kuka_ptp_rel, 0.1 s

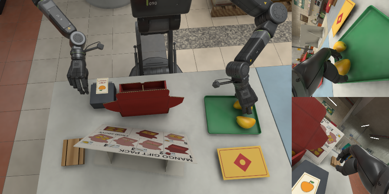R joints 36 98 -69 132 -27 -39 114, 417 -380 162, 57 0 -82, 82 0 57, 13, tips 15 33 124, 24 61 126, 6 61 125, -10 41 66, -21 39 60. L joints 54 55 -71 101 24 -77 54, 505 365 37, -6 37 -93, -99 -17 -1, 63, tips 15 -8 125, 23 -85 126, 7 -85 126, -10 -40 66, -21 -39 59. Torso joints 310. Base. Camera 799 -111 894, -40 0 -92, 8 100 -3

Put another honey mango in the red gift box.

R: GRIP(12.9)
L: GRIP(55.9)
L: SET_thumb({thumb_x 0.1, thumb_y -2.0, thumb_z 0.0})
L: SET_index({index_x 0.0, index_y 1.6, index_z 0.0})
L: SET_middle({middle_x 0.0, middle_y 1.9, middle_z 0.0})
